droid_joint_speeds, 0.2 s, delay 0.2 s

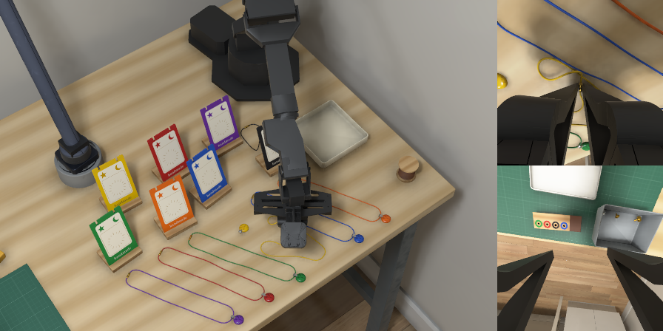R joints 0 -3 99 -1 86 -3, 396 -470 200, -2 -2 -100, -6 100 -1, 66. L joints 36 28 92 0 60 -10, 428 207 12, 0 0 -100, 72 70 0, 6. Camera 1006 -452 1454, -42 40 -81, 70 71 -2

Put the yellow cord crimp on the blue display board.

[0.00, 0.00, 0.00, 0.00, 0.00, 0.00, 0.00, 0.00, 0.00, 0.00, 0.00, 0.00, 0.00, 1.00]
